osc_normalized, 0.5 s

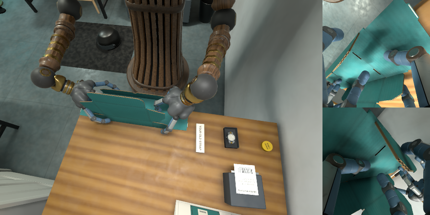R 620 -79 837, -1 75 -66, 1 66 75, 25, tips 0 -30 175, 78 0 180, 0 15 179, -79 0 178. L 615 188 837, 0 -41 -91, 0 91 -41, 49, tips 0 35 179, 95 0 179, 0 -34 179, -94 0 179. Base. Camera 881 234 1531, -38 -10 -92, -17 98 -4

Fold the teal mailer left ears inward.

[-0.001, -0.002, 0.001, 0.000, 0.000, 0.000, 0.46, 0.000, 0.000, 0.000, 0.000, 0.000, 0.000, 0.000, 0.000, 0.000, 0.000, 0.000, 0.000, 0.000, -0.028, -0.009, 0.000, 0.005, -0.001, 0.50, 0.000, -0.010, 0.000, -0.006, 0.000, 0.000, 0.000, 0.000, 0.000, 0.007, 0.000, 0.000, 0.000, 0.000, 0.000]
